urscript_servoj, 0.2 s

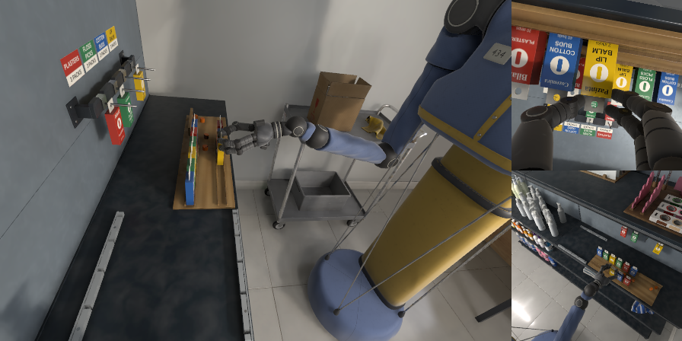R joints -2 2 -2 114 12 -36 -100, 832 -283 116, 96 -14 -26, 11 99 -11, 37, tips 0 -31 177, 15 32 179, -15 26 178. Torso joints 939. Base. Camera 974 444 583, -29 -73 -63, -96 25 14
servoj([-0.0423, 0.0264, -0.0349, 1.9901, 0.2060, -0.6340, -1.7426])
rq_move(193)
set_thumb([0.000, -0.031, 0.177])
set_index([0.015, 0.032, 0.179])
set_middle([-0.015, 0.026, 0.178])
set_torso([0.939])
set_base([0.000, 0.000, 0.0000])

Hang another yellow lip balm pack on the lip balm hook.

servoj([-0.0385, 0.0277, -0.0350, 1.9990, 0.2082, -0.6464, -1.7457])
rq_move(218)
set_thumb([0.000, -0.027, 0.176])
set_index([0.015, 0.026, 0.177])
set_middle([-0.015, 0.027, 0.177])
